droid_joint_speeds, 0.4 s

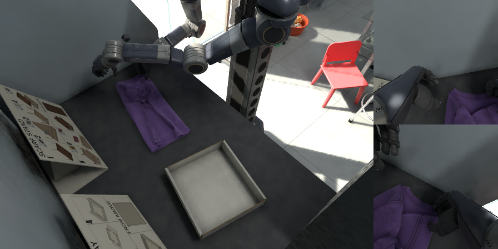R joints -43 -13 23 115 -34 -105 108, 335 -271 777, 21 0 -98, -3 -100 -1, 36, tips 15 21 124, 21 72 125, 4 72 125, -13 73 122, -27 74 109. L joints -47 60 14 38 16 -68 -32, 481 -288 873, -15 -9 -99, -36 93 -3, 36, tips 15 -21 124, 21 -72 125, 4 -73 125, -13 -73 122, -28 -75 109. Torso joints 559. Base. Camera 772 646 1738, -34 -47 -82, -77 64 -4

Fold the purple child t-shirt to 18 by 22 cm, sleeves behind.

[-0.01, 0.01, -0.02, -0.01, -0.01, -0.01, 0.01, 0.74, 0.000, 0.013, 0.001, 0.000, -0.018, 0.000, 0.000, -0.017, 0.000, 0.000, -0.016, 0.000, 0.000, -0.016, 0.000, 0.00, 0.00, 0.00, 0.00, 0.00, 0.00, 0.00, 0.62, 0.000, 0.000, 0.000, 0.000, 0.000, 0.000, 0.000, 0.000, 0.000, 0.000, 0.000, 0.000, 0.000, 0.000, 0.000, 0.000, 0.000, 0.000, 0.000]
